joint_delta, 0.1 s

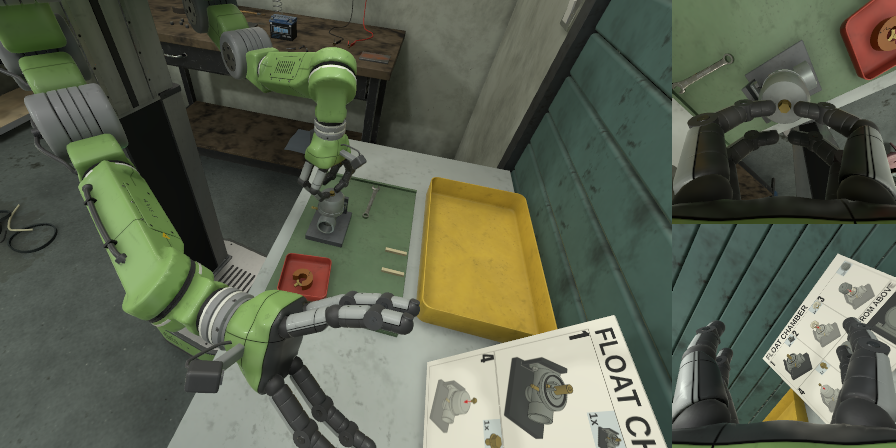R joints 25 -33 95 23 123 -31 37, 671 -357 293, 99 -1 11, 9 -59 -80, 126, tips 18 -74 147, 18 74 147, -18 74 147, -18 -74 147. L joints -25 -31 90 47 129 135 -135, 427 41 118, 0 0 -100, -32 -95 0, 17, tips 18 17 131, 18 -16 131, -18 -13 130, -18 12 130. Torso joints 732. Base. Camera 657 -460 591, -26 64 -72, 90 43 7

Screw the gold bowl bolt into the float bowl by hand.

R500501500500500500500500t500500500i500500500m500500500r500500500 L488535443544469545780499t500500500i500500500m500497501r500503501 B500500500
